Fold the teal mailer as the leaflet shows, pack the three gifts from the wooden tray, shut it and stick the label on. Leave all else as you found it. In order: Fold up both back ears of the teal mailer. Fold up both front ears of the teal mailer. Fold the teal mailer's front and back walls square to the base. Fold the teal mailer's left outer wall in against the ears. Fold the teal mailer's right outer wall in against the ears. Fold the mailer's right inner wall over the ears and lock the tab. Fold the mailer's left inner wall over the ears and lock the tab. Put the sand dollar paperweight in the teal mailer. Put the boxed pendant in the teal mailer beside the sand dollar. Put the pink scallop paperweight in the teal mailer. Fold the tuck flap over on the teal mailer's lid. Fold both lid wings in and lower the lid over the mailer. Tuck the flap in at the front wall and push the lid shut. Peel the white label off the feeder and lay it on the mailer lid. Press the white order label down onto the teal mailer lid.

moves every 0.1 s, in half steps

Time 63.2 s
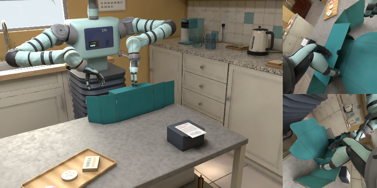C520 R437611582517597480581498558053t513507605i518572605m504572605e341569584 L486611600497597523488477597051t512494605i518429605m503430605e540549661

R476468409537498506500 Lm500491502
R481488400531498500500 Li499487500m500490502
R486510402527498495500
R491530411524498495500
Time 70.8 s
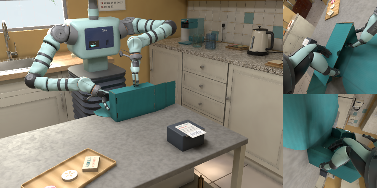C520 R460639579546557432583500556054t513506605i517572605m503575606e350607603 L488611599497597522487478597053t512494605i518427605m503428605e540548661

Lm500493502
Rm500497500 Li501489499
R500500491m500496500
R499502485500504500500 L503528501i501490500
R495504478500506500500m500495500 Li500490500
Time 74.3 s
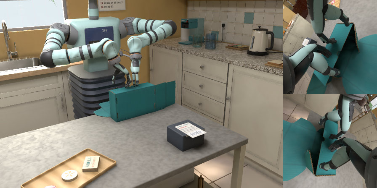C520 R470609583474597500597526503053t513506605i517572605m503572605e387571574 L488611599496597522487478597054t512494605i518427606m504427606e540548661

R501516497e500518504 L506506504i498493499
R501514497 L511494504i498492499m501493501
R499518498i500502500 L522482507503506501500m500494500
R497520499 L533472512497514504500i501502500m500496500
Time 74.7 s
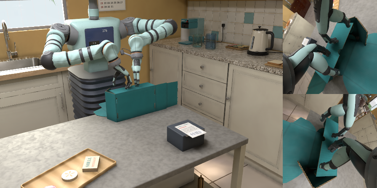C520 R471611583476597500597524504050t513506605i518568605m504569604e387573574 L490609600497597524489476596061t512494605i516419606m505420607e542547663

Ri500505501m500504502 L548470519492526506500i502508500m499505499
Ri500506501m500505502 L564474524488538508500m499508499
Ri500507501m500506502 L579484527483550511500
Ri500508501m500507502 L590494528479556513500
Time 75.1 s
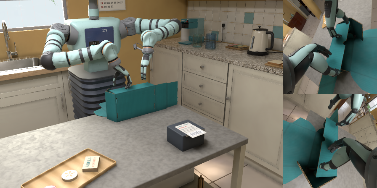C520 R471611583477597500597523503049t513506605i518568605m504569605e387574574 L503604605496599516518485597054t512494605i518427606m504427606e551549681

Ri500509501 L599502522478558514500
Ri500510500m500508501 L602508511476560514500
R495520498m500509501 L607514499475558513500
Ri500511500 L607522490475556513500
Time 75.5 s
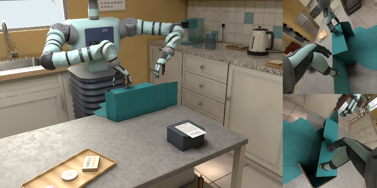C520 R470611583477597499597523503050t513506605i518568605m503569605e386574574 L526605607490599501559506581054t512494605i518427606m504428606e555558696

Ri500511500m500509501 L597534487478550514500
Ri500512500m500510501 L582548490481542512500
Ri500513499 L559560497486532507500
Rm500511501 L537568502490520503500e475554463
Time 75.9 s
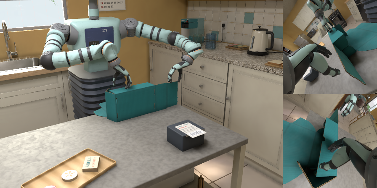C520 R470611583477597500597523503050t513506605i518569605m503570605e386574574 L543614606478597490580523556054t512494605i518427606m504428606e551570688

Ri500514499 L515572508496510500500e475560481
Ri500514499m500511501 L499564512e482548496
Ri500515499 L497538508e490528503
Rm500511502 L499512503e497508499
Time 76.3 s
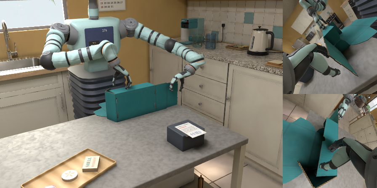C520 R470611583477597499597523503051t513506605i518570605m503571605e386574574 L545627608478597489582525552054t512494605i518427606m504428606e547580687

Ri500515499m500512502
hold
Ri500516499
hold
L503500496
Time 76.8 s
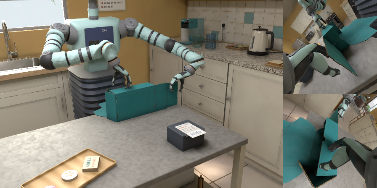C520 R470611583477597499597523503052t513507605i518570606m503571605e386574574 L545627608478597489582524552054t512494605i518427606m504428606e547580686

Ri500517498m500512502 L504500494
hold
hold
Ri500517498 L494502510498502501500
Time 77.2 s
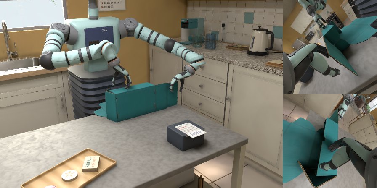C520 R470611583477597499597523503052t513507605i518571606m503572605e386574574 L545627607478597489582524552054t512494605i518427606m504428606e546580686

R501520497 L486502521496502500500
Ri500518498 L479502529
R503518496i500518497m499513501 L473502531496502497500i500501500
L469500531496502493500
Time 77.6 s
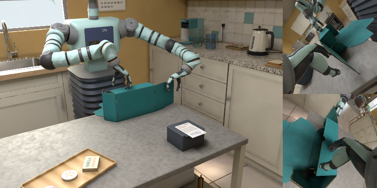C520 R470611583477597499597523504053t513507605i518572606m504572605e386573574 L540628613479597487583524550054t512494605i518428606m504428606e548581695

Rm499513501 L464500532497500490500
L458498528496500488500
L455496523495500487500i500500499
L452494515494500483500
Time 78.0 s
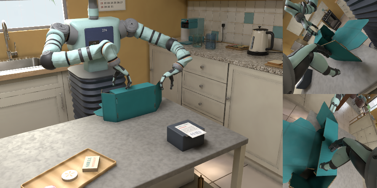C520 R470611583477597499597523504054t513506605i518574605m504572605e386573574 L531627619489598484585518550053t512494605i517429606m504428606e550581706

Ri500513498 L451492509490500480500
L451492505489498479500
L453492501489498479500m500500499
Ri500512499m499514501 L461492498491498482500
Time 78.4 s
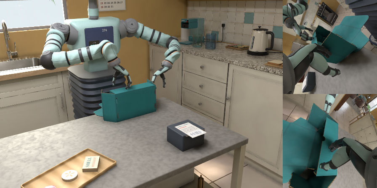C520 R470611583477597499597523504054t513506605i518574605m504572605e386573574 L521626620506597476586507551053t512494605i517428605m503429606e550579711

L469494496491500487500e503494501
Ri500511499 L482496496494500492500i500500501m500498500
hold
R501520497i500510499
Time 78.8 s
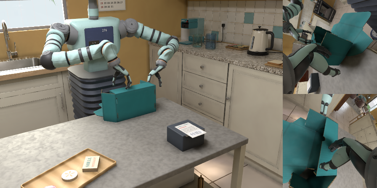C520 R470611583477597499597523504054t513506605i518574605m503572605e387573574 L517625620513595472586503551053t512494605i517428605m503429605e551579712

Lm500497500
Ri501510499 L500500500
Rm499514500 L491498509499500498500
R501522497i501509499 L482498518497500495500
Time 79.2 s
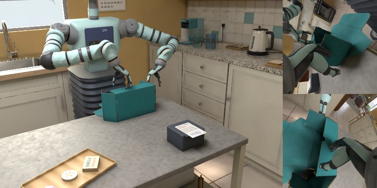C520 R470611583477597499597523504054t513506605i518573605m503572605e386573574 L515625622514595471586503551053t512494605i517428606m503428605e551578713

R500524496 L475500522496500493500
R498526496 L470502524494498492500
L468504521491498491500m501498500
L471504513490500489500
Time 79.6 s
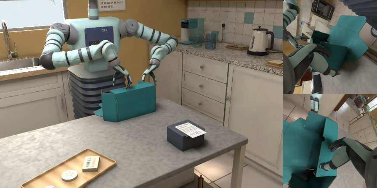C520 R470611583477597499597523503054t513506605i518573605m503572605e386574575 L509625627520592465585501552053t512494605i517428606m504428605e550579718

Ri500509500 L473508505488500490500
L476512497487500491500
Rm500513501 L476514492484500490500
L478516488483500488500
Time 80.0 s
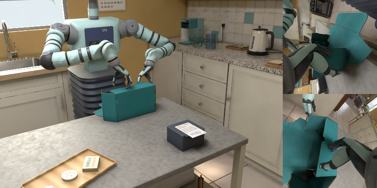C520 R471611583478597499597522503054t513506605i518572606m503573605e386574575 L503628626527585455585500552053t512494605i517428606m504428605e546586720

Ri500509499 L481518485483500488500
L481522480483500488500
L482524473480500488500m499498500
L486524469480500488500
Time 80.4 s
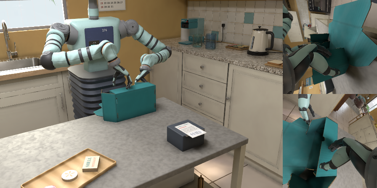C520 R471611583478597499597522503054t513506605i518573605m503573605e386574575 L499632622534575443585501552053t512494605i517428606m504428605e540597721

Rm501511502 L491522464482500487500
Ri500508500 L494522462483500488500
L502520459484500490500m500497500
L511520459487500491500
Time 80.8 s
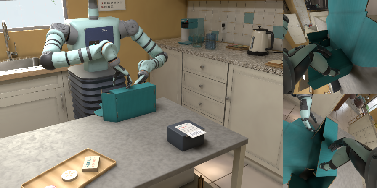C520 R471611583478597499597522503054t513506605i518573606m503573605e386574575 L499636614540564434585500552053t512494605i517428606m504428605e533606719

L519518461489500492500
Ri499508499m501510502 L524514463491500496500
Ri499507499 L527512469494498496500m499498501
L525510474496498497500
